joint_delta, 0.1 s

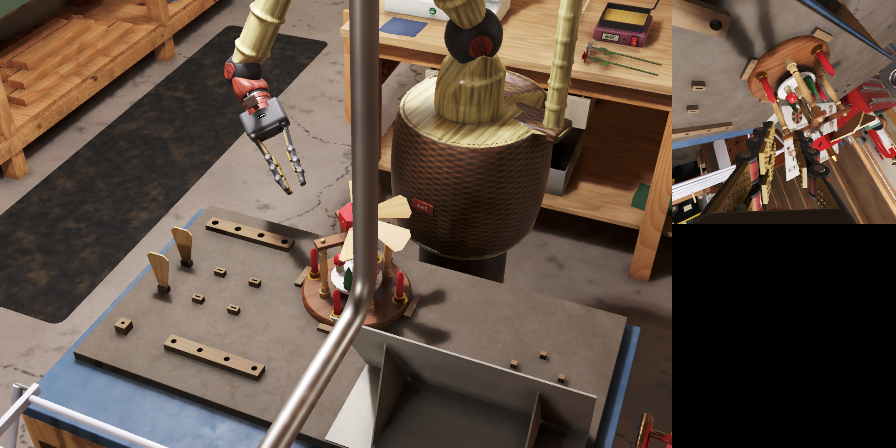R joints 42 24 27 102 59 70 51, 507 -126 217, 33 79 -51, -75 55 36, 22. Torso joints 290. Base. Camera 1538 907 1245, -59 -52 -62, -65 76 -3

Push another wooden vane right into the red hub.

R476517476451435482506500 B500500500
